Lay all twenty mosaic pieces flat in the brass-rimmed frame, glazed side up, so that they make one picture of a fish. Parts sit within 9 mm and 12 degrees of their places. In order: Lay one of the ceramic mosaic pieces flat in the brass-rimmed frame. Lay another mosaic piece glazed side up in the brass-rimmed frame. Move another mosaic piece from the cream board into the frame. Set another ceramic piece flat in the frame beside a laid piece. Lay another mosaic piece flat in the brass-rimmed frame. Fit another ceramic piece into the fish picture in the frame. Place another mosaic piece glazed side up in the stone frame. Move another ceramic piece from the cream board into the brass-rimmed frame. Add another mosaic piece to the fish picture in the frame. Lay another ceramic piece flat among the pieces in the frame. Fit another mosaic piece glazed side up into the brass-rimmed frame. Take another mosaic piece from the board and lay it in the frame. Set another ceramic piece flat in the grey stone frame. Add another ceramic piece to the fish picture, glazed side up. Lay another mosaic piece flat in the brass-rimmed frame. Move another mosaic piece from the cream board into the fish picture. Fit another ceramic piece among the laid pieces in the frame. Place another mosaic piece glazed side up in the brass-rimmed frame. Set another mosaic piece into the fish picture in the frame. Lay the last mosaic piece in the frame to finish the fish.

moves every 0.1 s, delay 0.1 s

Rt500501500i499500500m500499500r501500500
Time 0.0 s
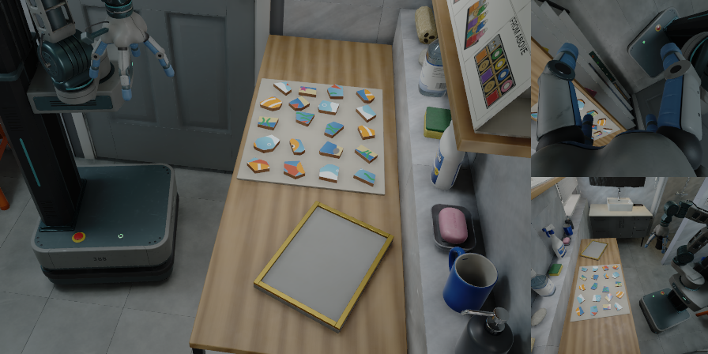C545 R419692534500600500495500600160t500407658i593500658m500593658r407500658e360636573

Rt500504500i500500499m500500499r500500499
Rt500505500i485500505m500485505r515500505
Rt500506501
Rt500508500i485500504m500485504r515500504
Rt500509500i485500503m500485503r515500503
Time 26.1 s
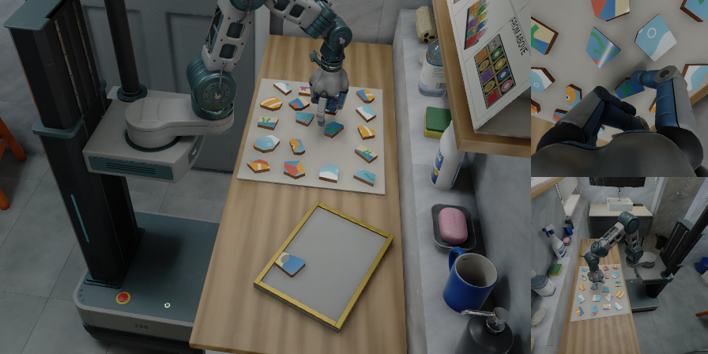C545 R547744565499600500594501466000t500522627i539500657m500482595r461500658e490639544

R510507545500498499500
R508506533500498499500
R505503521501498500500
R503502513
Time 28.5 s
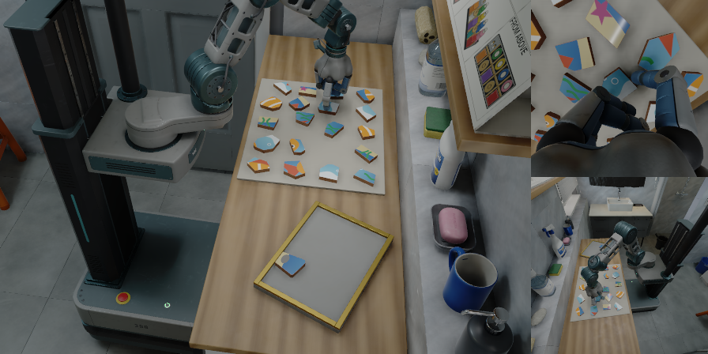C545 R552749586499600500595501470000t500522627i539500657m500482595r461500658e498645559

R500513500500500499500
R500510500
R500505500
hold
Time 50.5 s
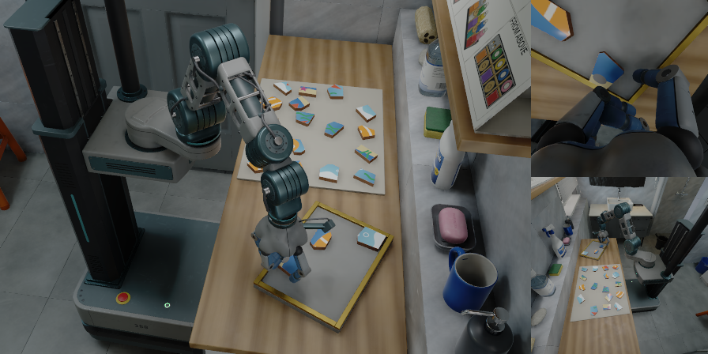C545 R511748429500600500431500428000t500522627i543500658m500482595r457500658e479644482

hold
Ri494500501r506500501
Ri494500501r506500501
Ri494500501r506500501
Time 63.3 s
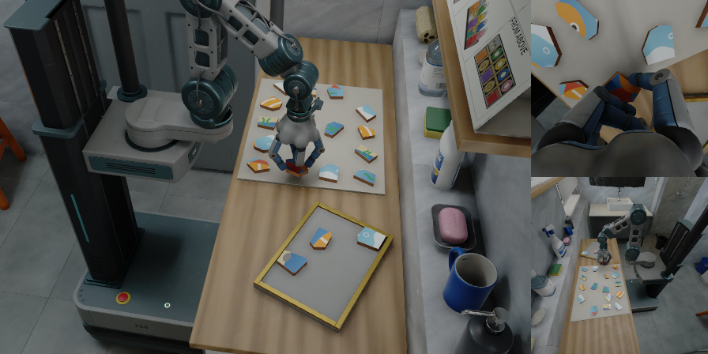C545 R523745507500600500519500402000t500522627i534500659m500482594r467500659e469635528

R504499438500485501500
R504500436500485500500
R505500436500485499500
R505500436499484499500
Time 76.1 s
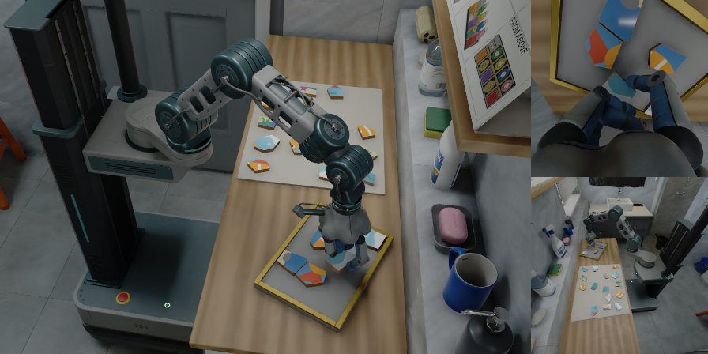C545 R545745430505600495576499565000t500522627i528500659m500482594r472500659e490651478

R489505452499483499500
R492505464499487499500
R495503477499491499500
R497501487499495500500
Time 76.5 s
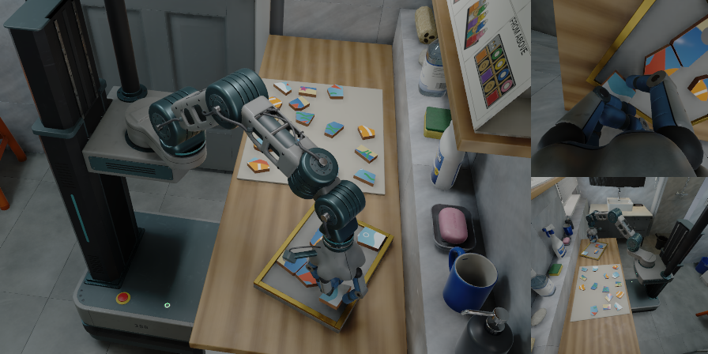C545 R540747411507600496558499581000t500522627i528500659m500482594r472500659e488660464

R499500495499498500500
R500500499
R500500500
hold
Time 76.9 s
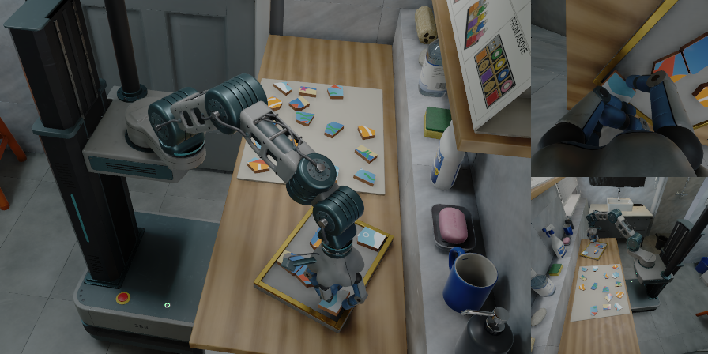C545 R540747409507600495556500583000t500522627i528500659m500482594r472500659e487661462

hold
hold
hold
hold
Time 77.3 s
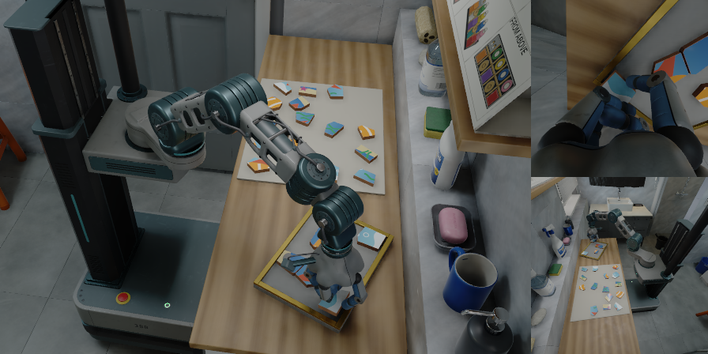C545 R540747409508600495556500583000t500522627i528500659m500482594r472500659e487661462

hold
R501502501
R501505501
R501507501
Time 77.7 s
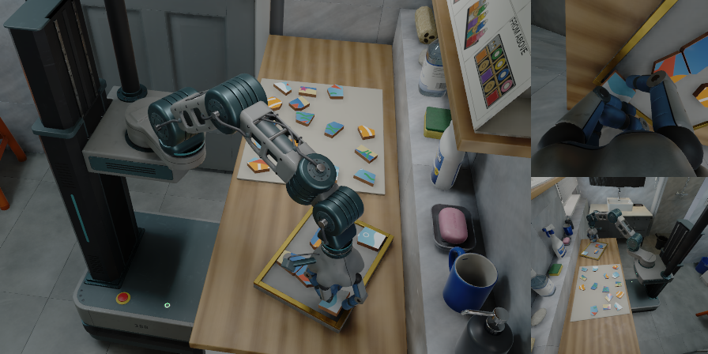C545 R540747409508600495556500583000t500522627i528500659m500482594r472500659e487661462

R500507500
R500507500
R500506500
R500504500
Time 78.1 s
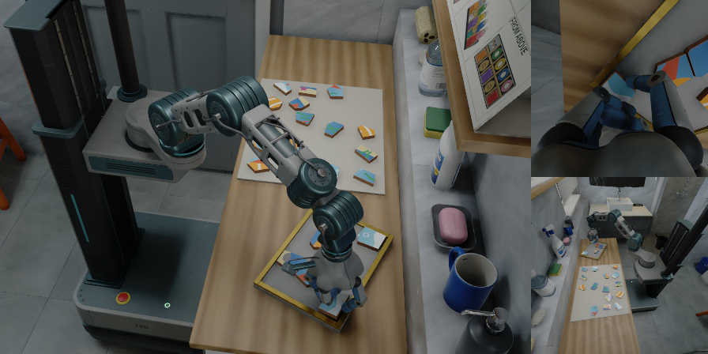C545 R540751409507600495556500583000t500522627i528500659m500482594r472500659e488662462

hold
hold
hold
Ri506500499r494500499
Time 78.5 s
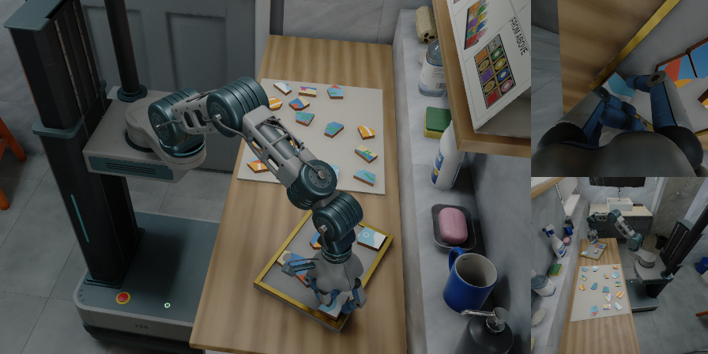C545 R540751409507600495556500583000t500522627i528500659m500482594r472500659e488663462

hold
hold
Ri507500500r493500500
Ri508500500r492500500
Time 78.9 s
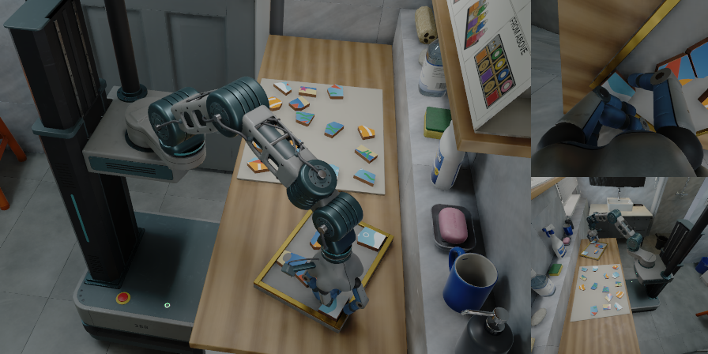C545 R540751409508600495556500583000t500522627i533500658m500482594r467500658e488663462

Ri508500500r492500500
Ri508500500r492500500
hold
hold
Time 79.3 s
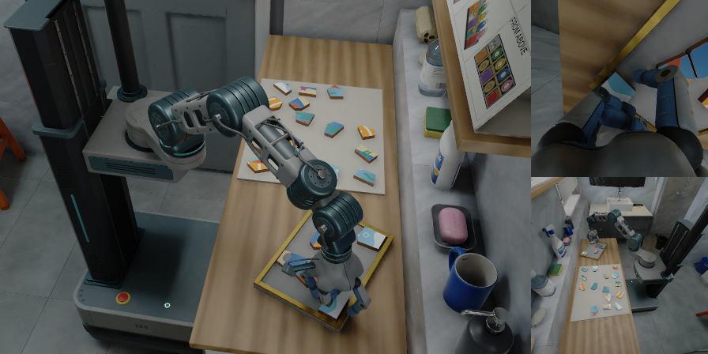C545 R540751409508600495556500583000t500522627i543500658m500482594r457500658e488663462

hold
hold
R500497500
R500494500
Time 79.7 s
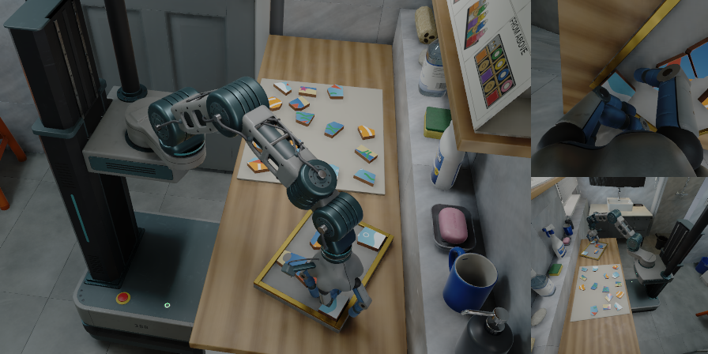C545 R540751409507600495556500583000t500522627i545500658m500482594r455500658e488663462

R500490500
R499488502
R497488509500501500500
R495490519500503500500
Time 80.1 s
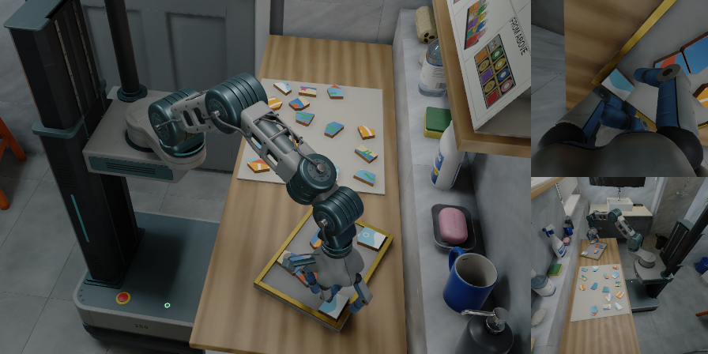C545 R540747410508600495556500583000t500522627i545500658m500482594r455500658e487661463

R491492534501505501500
R487495548501506501500
R483497558501508501500
R482498564501509501500
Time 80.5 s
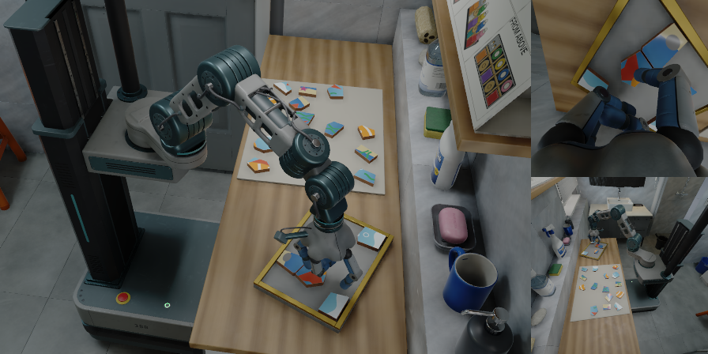C545 R535744425507600495562500578000t500522627i545500658m500482594r455500658e484651472

R482500566501509502500
R481500566502509502500
R481500566502509502500
R481500566502509502500
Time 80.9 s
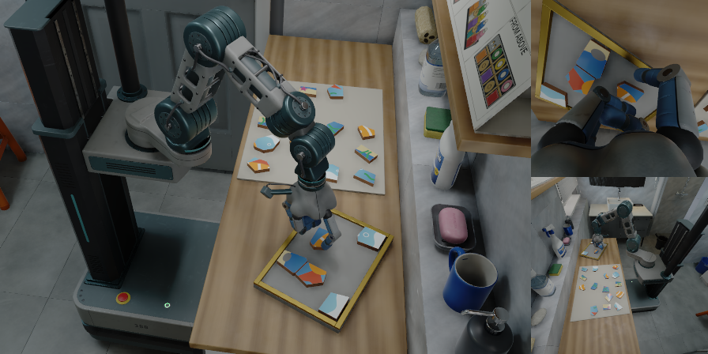C545 R528744453505600495572499569000t500522627i545500658m500482594r455500658e476640489

R482500567502509502500
R481500567502509502500e476492532
R481500566502509502500e475495530
R482500563502509502500
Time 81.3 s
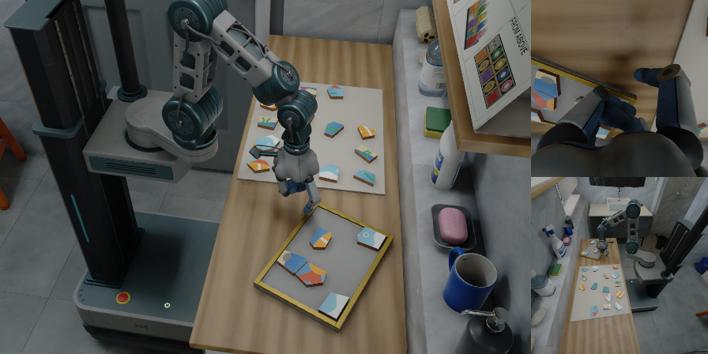C545 R520744481503600496581500559000t500522627i545500658m500482594r455500658e467635505

R486500553502507501500
R489500542502505501500e484500510
R490500535502505501500e487500492
R490500535501505501500e489500481
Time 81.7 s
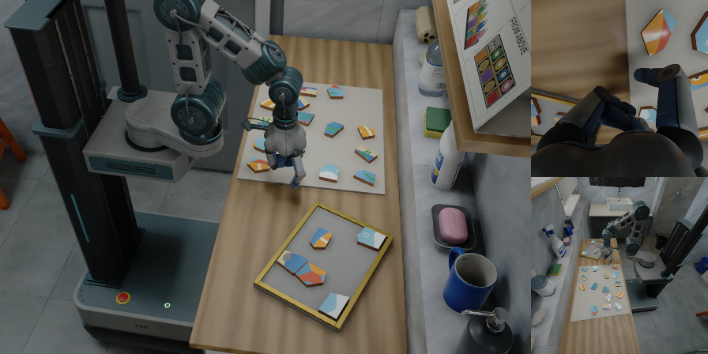C545 R515744502502600497586500551000t500522627i545500658m500482594r455500658e458635514

R487500543501506501500e491500480
R485501553502507501500e497501486
R484503557502508501500e504500493
R485505556502507501500e511500500
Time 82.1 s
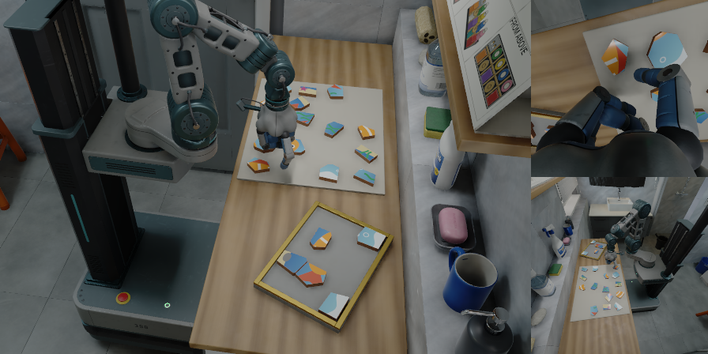C545 R509744521501600498591500543000t500522627i545500658m500482594r455500658e454635507

R487506547502506501500e514500504
R490506537502505501500e513500506
R494504524e510500505
R497503515502502500500
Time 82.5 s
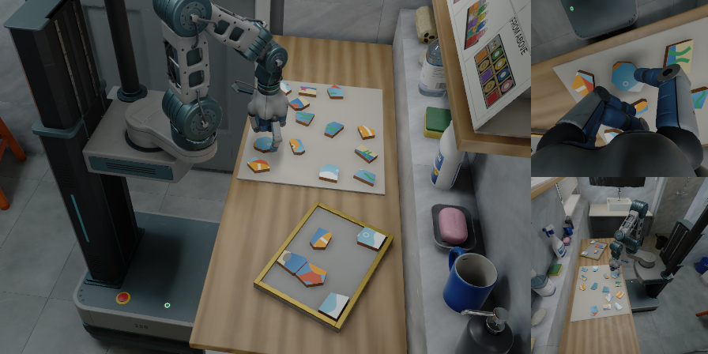C545 R504747539500600499594500535000t500522627i545500658m500482594r455500658e459635508

R498502507
R499501503
R500500501
hold
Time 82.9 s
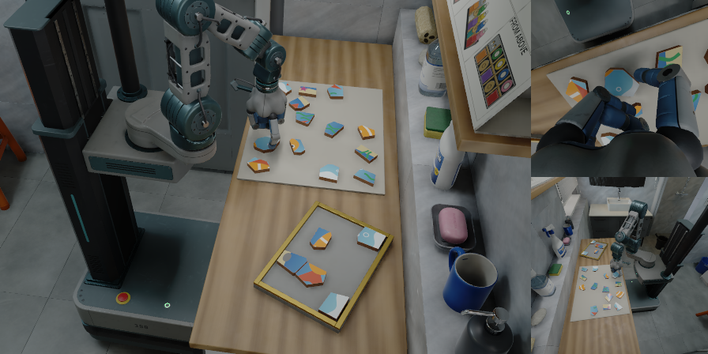C545 R504748542500600500594500534000t500522627i545500658m500482594r455500658e460635509

hold
hold
hold
R500507500
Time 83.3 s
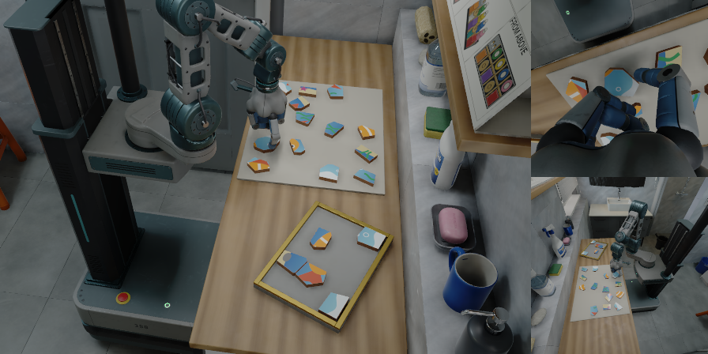C545 R504748542500600500594500534000t500522627i545500658m500482594r455500658e460635509

R501514501
R501517501e513504507
R500515500e510505504
R499509499
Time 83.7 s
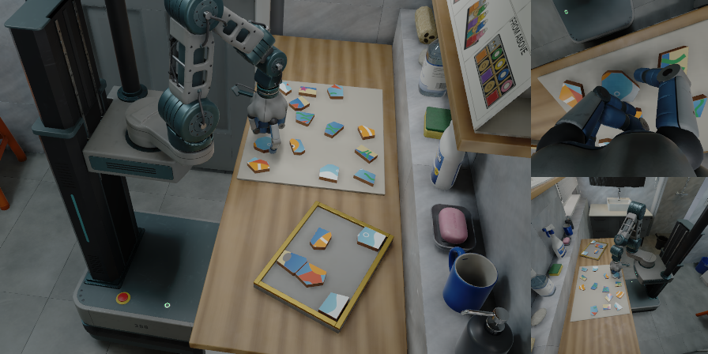C545 R504753542500600500594500534000t500522627i545500658m500482594r455500658e464635512

R500503500500500500500
hold
hold
hold
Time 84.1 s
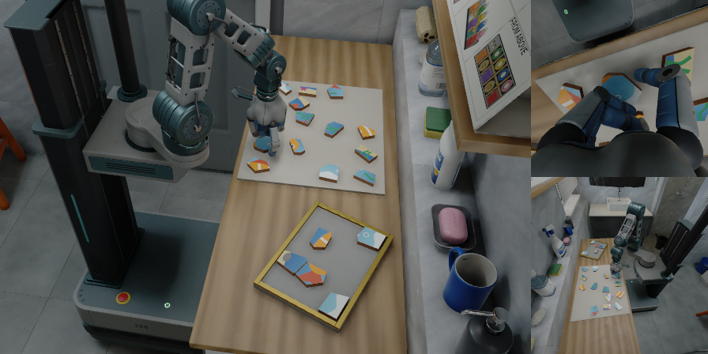C545 R504755542500600500594500533000t500522627i545500658m500482594r455500658e465636512

Ri491500500r509500500
hold
Ri491500500r509500500
Ri494500500r506500500
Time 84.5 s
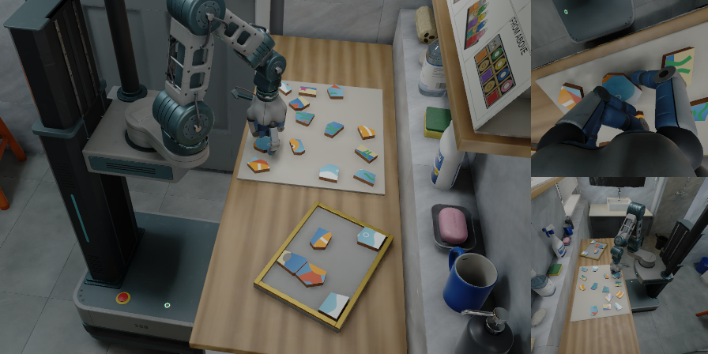C545 R504755542500600500594500533000t500522627i538500658m500482594r462500658e465636512

Ri495500500r505500500
Ri493500499r507500499
Ri490500498r510500498
Ri488500496r512500496
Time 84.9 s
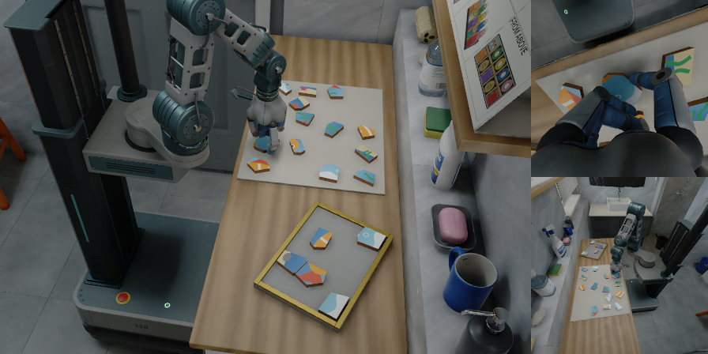C545 R504754542500600500594500533000t500522627i535500659m500482594r465500659e465636512

Ri486500496r514500496
hold
hold
R500496500
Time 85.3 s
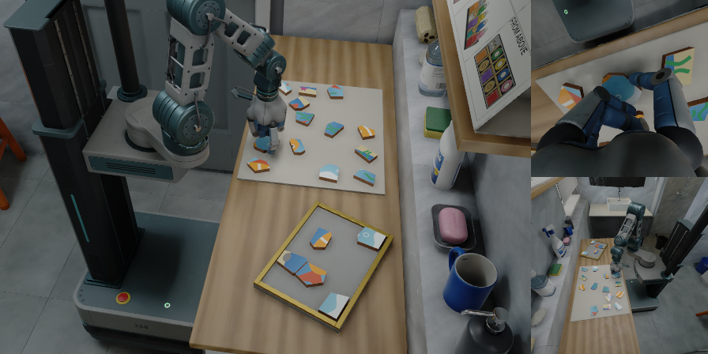C545 R504754542500600500594500533000t500522627i535500659m500482594r465500659e465636512

R500491500
R500486500
R501484498500501500500
R503483491500503500500
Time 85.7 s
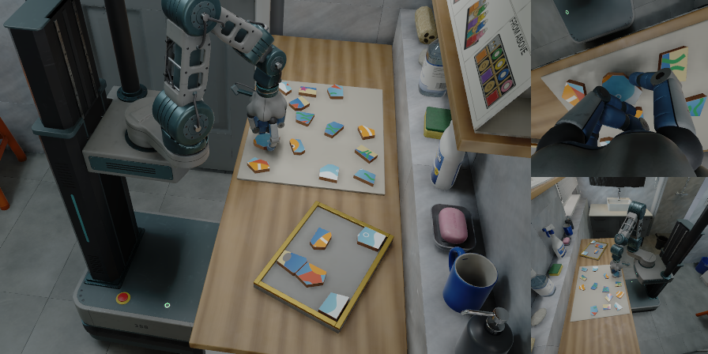C545 R504750542500600500594500533000t500522627i535500659m500482594r465500659e463636510

R507484482500506500500
R512488467500511500500
R517493452500516500500
R520497441500519500500
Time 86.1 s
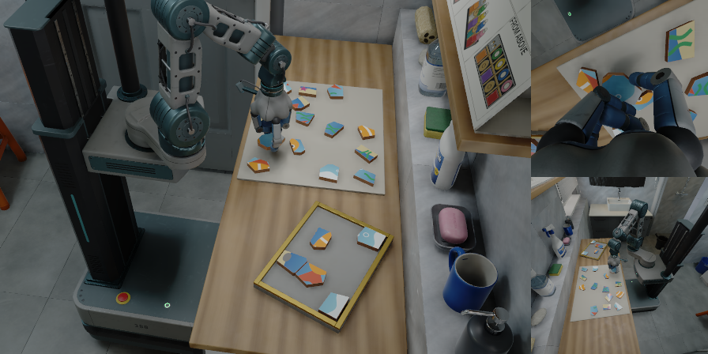C545 R507745532500600500598500522000t500522627i535500659m500482594r465500659e458635505

R522499436500520500500
R522500435499521500500
R523500434499522500500
R523500434499522500500
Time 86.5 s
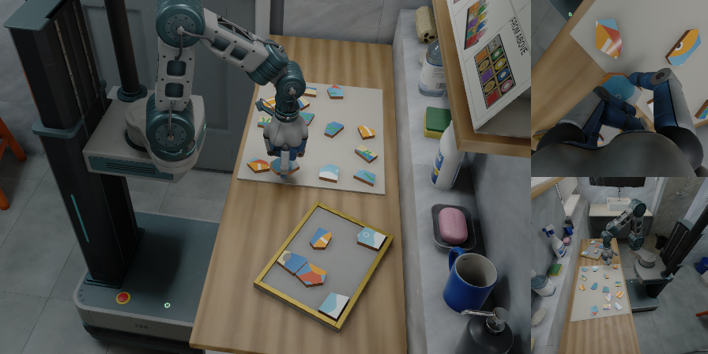C545 R516744505500600501600500492000t500522627i535500659m500482594r465500659e458636500

R523500434499522500500e517509479
R523500434499521499500
R522500434499521499500
R523500435499522499500
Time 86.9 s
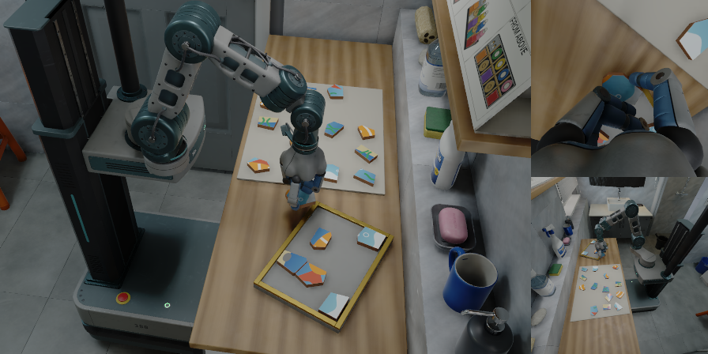C545 R525744477499600501592501462000t500522627i535500659m500482594r465500659e466639491

R524500435499522500500
R523500434499521500500
R523501435499521499500
R522503440499520499500
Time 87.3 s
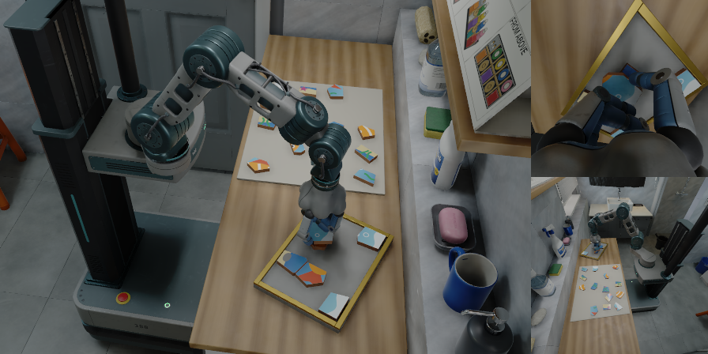C545 R535744449499600501576501435000t500522627i535500659m500482594r465500659e476646480

R521505445499518499500
R518506456499515499500
R513506468499511500500
R509504480499507500500
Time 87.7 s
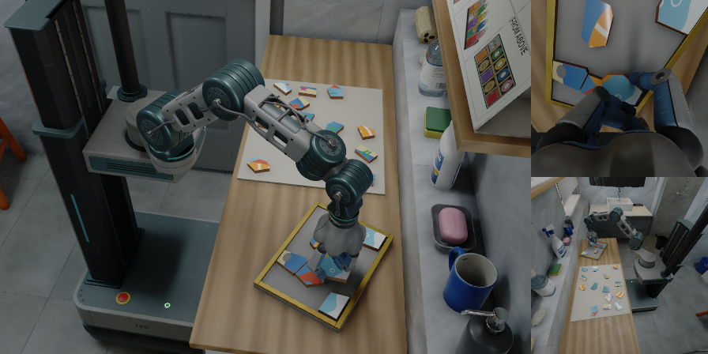C545 R542746427500600501557501418000t500522627i535500659m500482594r465500659e486657468

R507502489499504499500
R503501495
hold
R501500500
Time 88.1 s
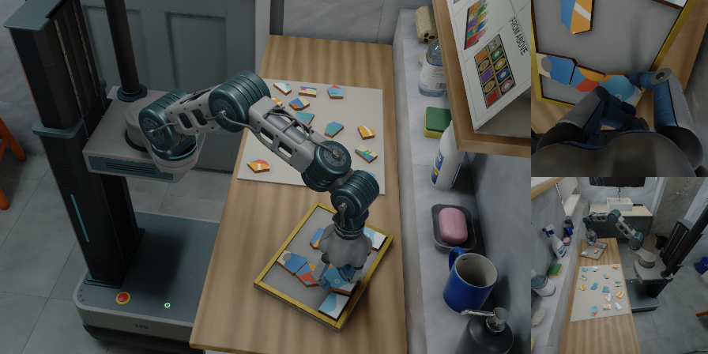C545 R544747423500600500553500415000t500522627i535500659m500482594r465500659e489662465

hold
hold
hold
hold
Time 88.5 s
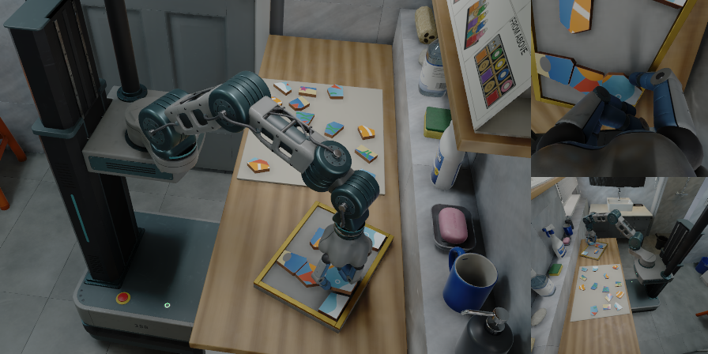C545 R544748422500600500553500415000t500522627i535500659m500482594r465500659e489662465

hold
hold
R501502501500501500500
R501504501
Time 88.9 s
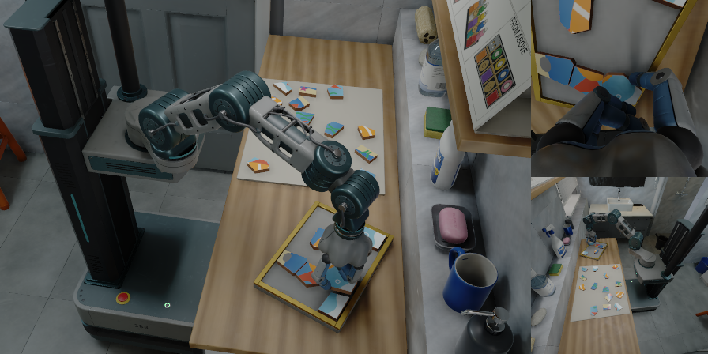C545 R544748423500600500553500415000t500522627i535500659m500482594r465500659e489662465

R501507501
R500508500
R500508500
R500507500
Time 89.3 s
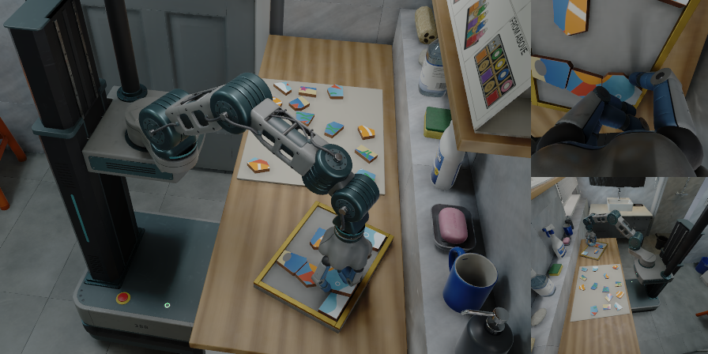C545 R544751423500600500553500415000t500522627i535500659m500482594r465500659e490663465

R500504500
hold
hold
Ri506500500r494500500
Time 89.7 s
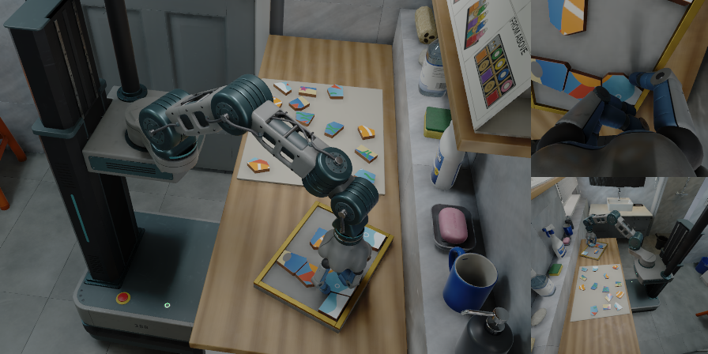C545 R544752423500600500553500415000t500522627i535500659m500482594r465500659e490664465

Ri509500500r491500500
hold
hold
Ri500500499r500500499
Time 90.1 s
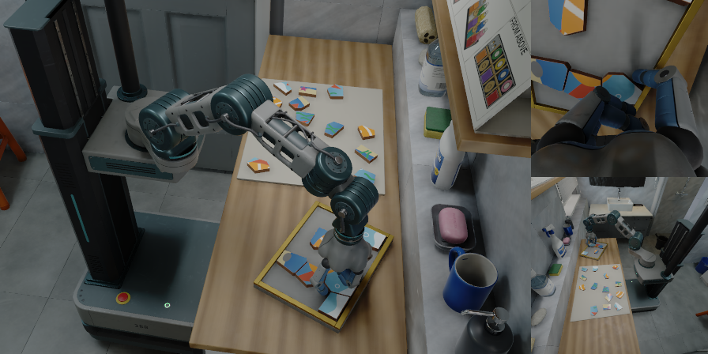C545 R544752423500600500553500415000t500522627i543500659m500482594r457500659e490663465

Ri498500499r502500499
hold
hold
hold
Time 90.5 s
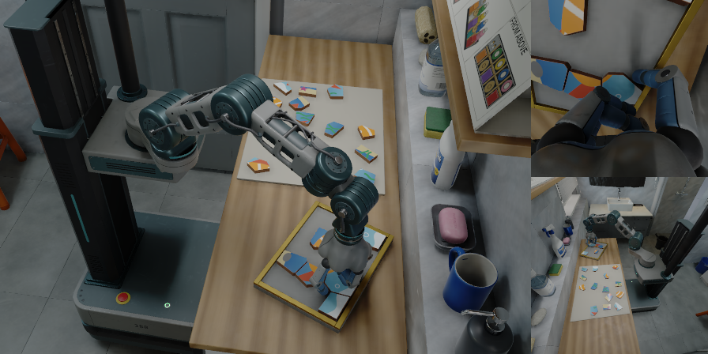C545 R544752423500600500553500415000t500522627i542500658m500482594r458500658e490663465

R500497500
R500493501
R500489501
R499488503
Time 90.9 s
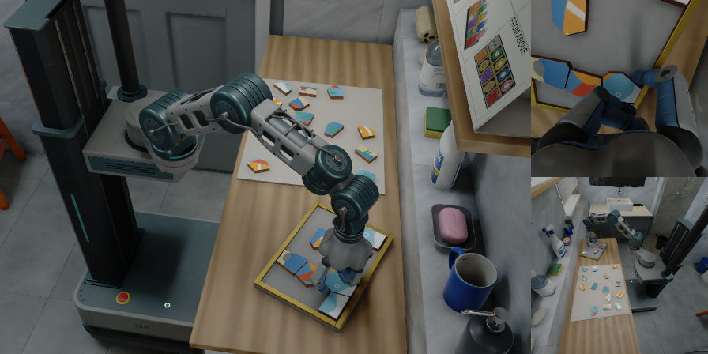C545 R544750423500600500553500415000t500522627i541500658m500482594r459500658e490663465

R499487509
R497488520e492488509
R495491537
R492494551
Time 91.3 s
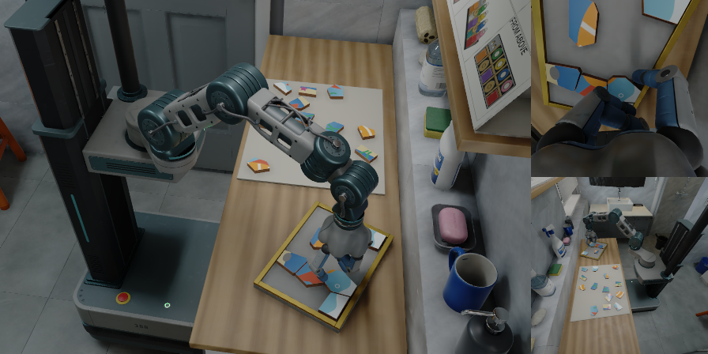C545 R543745429500600500553500415000t500522627i541500658m500482594r459500658e488659468

R491496563
R490499569500501501500
R489500571
R489500572
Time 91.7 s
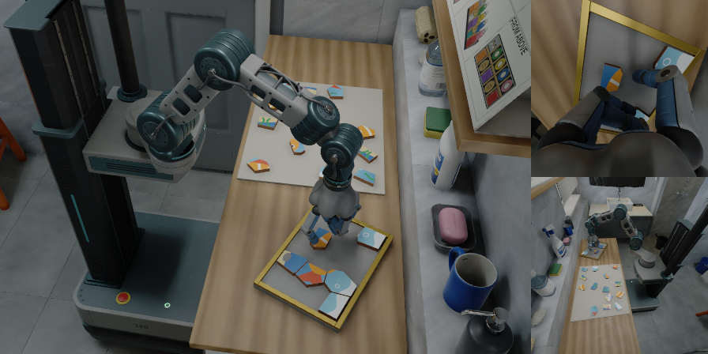C545 R540744455500600499552499414000t500522627i541500658m500482594r459500658e482648481

R489500571501501500500
R489500571
R490500571e489491525
R490500571
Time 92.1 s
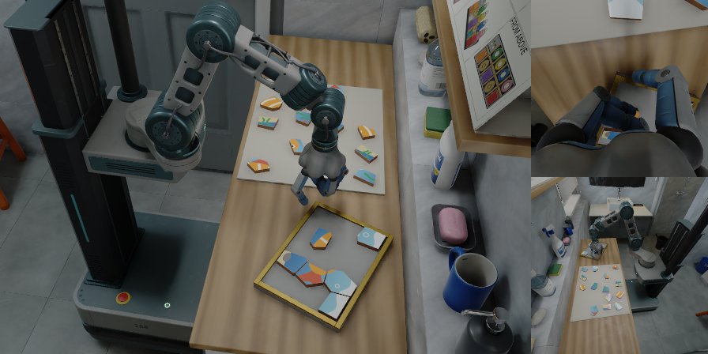C545 R536744485501600499551499414000t500522627i541500658m500482594r459500658e476641494

R489500570
R490500571
R490500571501501501500
R490499571
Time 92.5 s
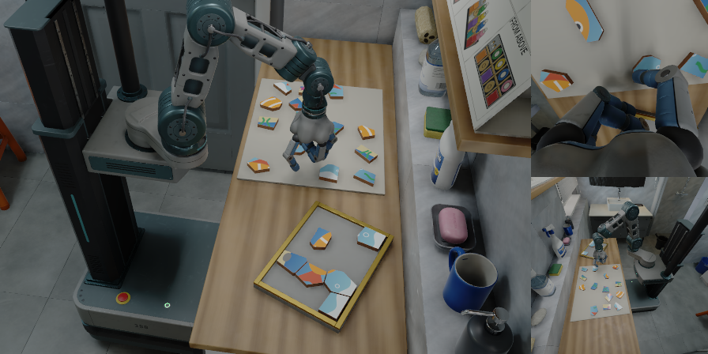C545 R531744515500600499551499414000t500522627i541500658m500482594r459500658e473638505

R490500571
R490500571
R490500571
R490499571501501500500
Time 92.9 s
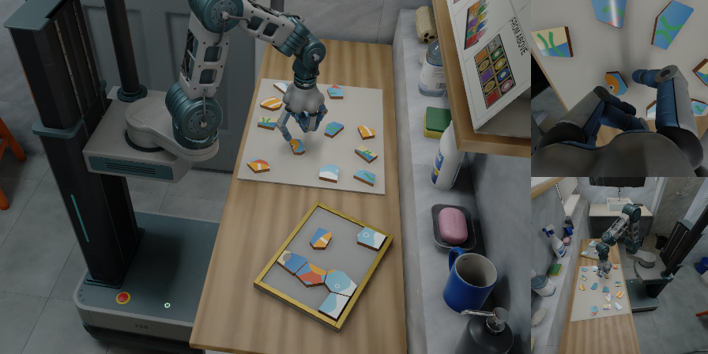C545 R527744545500600499550500413000t500522627i541500658m500482594r459500658e475637517

R489500570
R489500570e512506535
R490501571
R490501570
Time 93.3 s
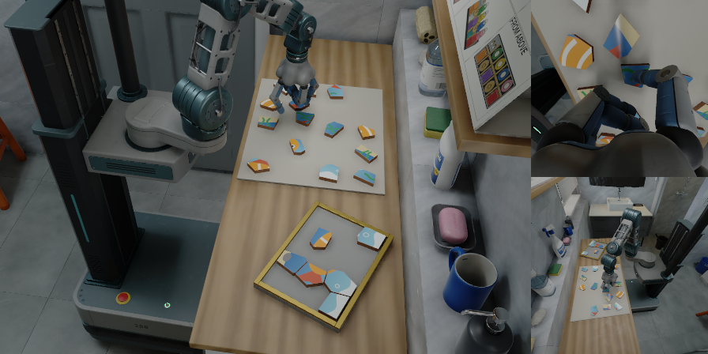C545 R523744575500600500549500413000t500522627i541500658m500482594r459500658e480638531

R491504566
R491506559500501500500
R493506547
R495505536
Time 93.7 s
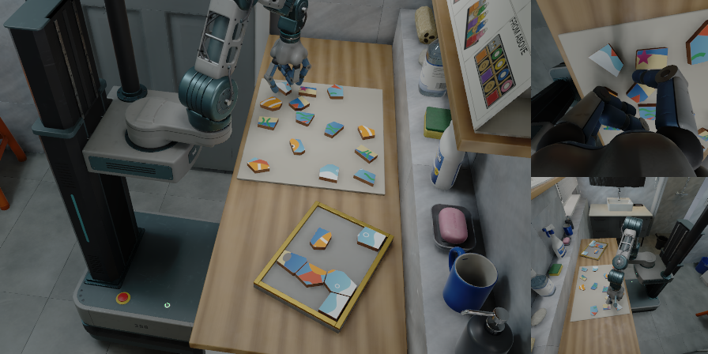C545 R519746602499600499549499413000t500522627i541500658m500482594r459500658e485642550

R497504523
R498503513
R499501506
hold
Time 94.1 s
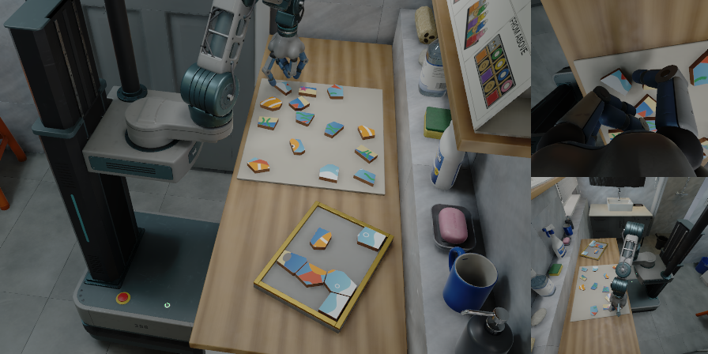C545 R518748611500600499548500413000t500522627i541500658m500482594r459500658e486645559

hold
hold
hold
hold
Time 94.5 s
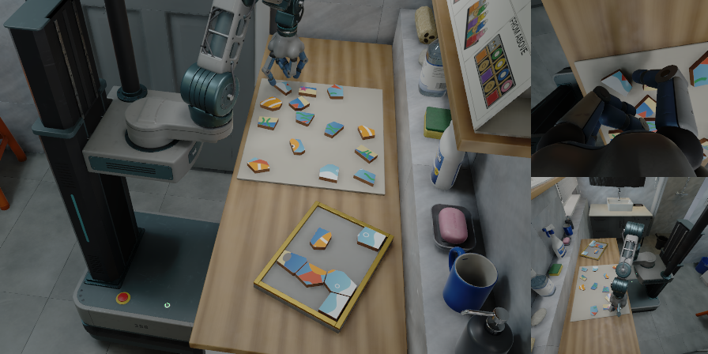C545 R518747611500600500548500413000t500522627i541500658m500482594r459500658e486645559

hold
R500508500
R501515500
R501517500
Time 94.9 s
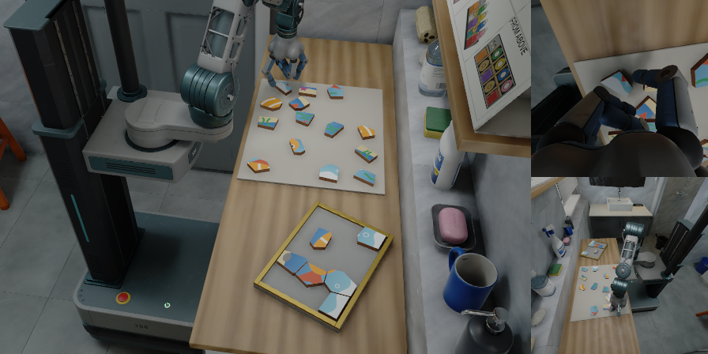C545 R518750611500600500549500413000t500522627i541500658m500482594r459500658e486645559

R500514499
R500509499
R500503500
hold
